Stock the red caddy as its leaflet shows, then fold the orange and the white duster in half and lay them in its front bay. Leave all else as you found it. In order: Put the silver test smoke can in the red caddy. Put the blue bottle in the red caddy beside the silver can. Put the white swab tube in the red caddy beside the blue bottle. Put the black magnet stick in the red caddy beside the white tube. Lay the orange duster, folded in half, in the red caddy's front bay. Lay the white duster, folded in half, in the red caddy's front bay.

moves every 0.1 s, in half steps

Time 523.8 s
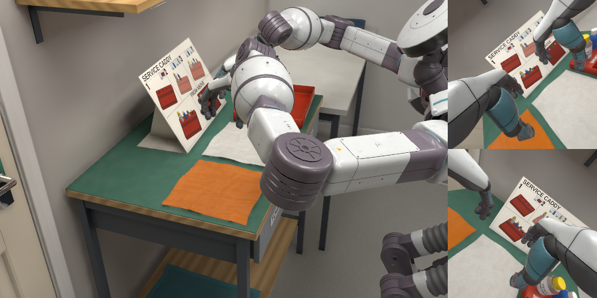C530 R509656603500600501403500525086t522504654i530611655m506611654e604630685 L499655560497600501579503439086t521495653i530389655m506389654e533617428

R481514393 L470514396499494498500e548522414
R481514393 L471516395497494499500e549518423
R483516393 L474518396497494499500e550522426
R483516393 L472516397497494499500e552522430
R483516393 L472518397497492499500e555518433
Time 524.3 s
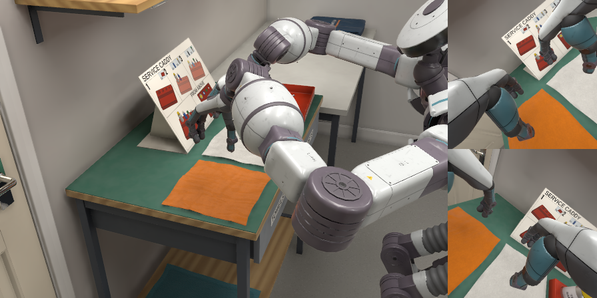C530 R505660575500600501403500525086t522504654i530611655m506611654e584629668 L491659532498600500582502443086t521495653i530389655m506389654e546623407

R484516394 L472518397
R486516398503498501500 L474518401500494500500
R485516407e447494426 L475516409500494500500
R488510427 L481510430
R492506454 L489506455498498501500
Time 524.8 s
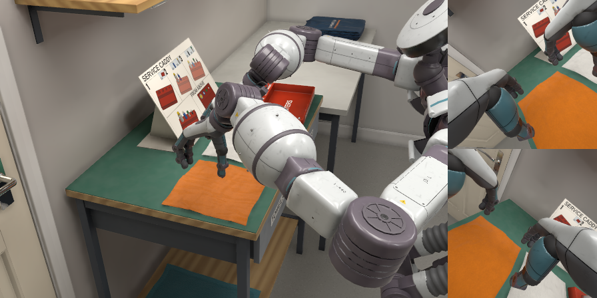C530 R500664550500600502403499525086t522504654i530611655m506611654e569628649 L484663508498600500585501447086t521495653i530389655m506389654e560628393

R498504479 L495504481498498501500
hold
hold
hold
hold
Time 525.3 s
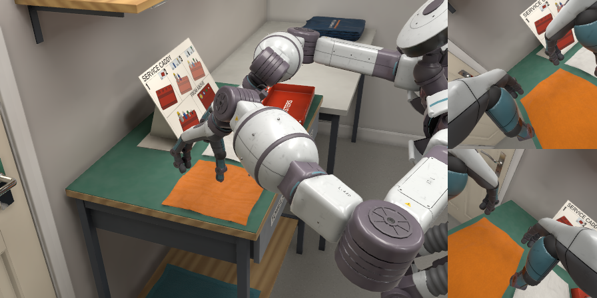C530 R500664547500600502403499525086t522504654i530611655m506611654e567628646 L484664506498600499585501448086t521495653i530389655m506389654e561629392

hold
R502500499
R504498499
hold
hold
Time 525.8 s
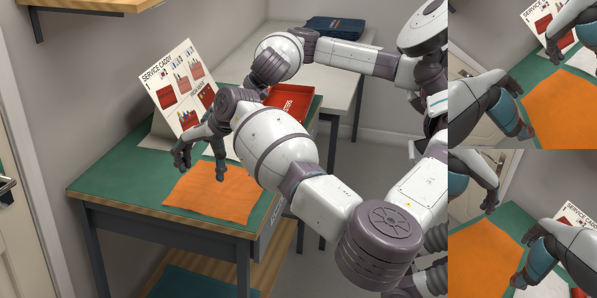C530 R501664547499600502403499525086t522504654i530611655m506611654e567628646 L484664506498600499585501448086t521495653i530389655m506389654e561629392

hold
R500516500 L499516498
R500534500 L499534498
R501560502 L499560498
R502576499500502500500e502538506 L500576500e503514492
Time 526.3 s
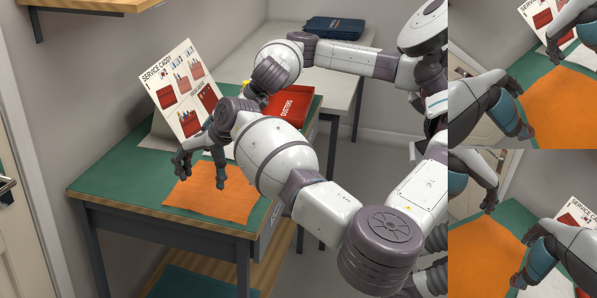C530 R501670547499600502403499525086t522504654i530611655m506611654e567632647 L484670505498600499585501448086t521495653i530389655m506389654e562631391

R502586499e502542506 L500586500e505516496
R502582499e501542504 L500582500e506518498
R500568500e503538503 L502568499e500518496
R500550500e503526503 L500550500e499512498
R500532500 L500532500
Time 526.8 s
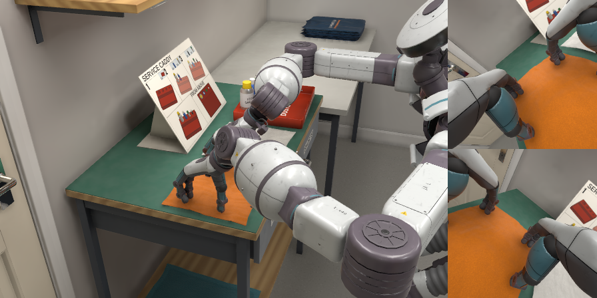C530 R501690547500600502403499525086t522504654i530611655m506611654e568642648 L484690505498600499585501448085t521495653i530389655m506389654e563635390

R500522500 L500522500
L502512499
R500512500 L499512498
Lt502501500
hold
R500510500t499500500 Lt502501500
R500508500 L499508498500500500500i499501500
R499504498 L499504498t502502500
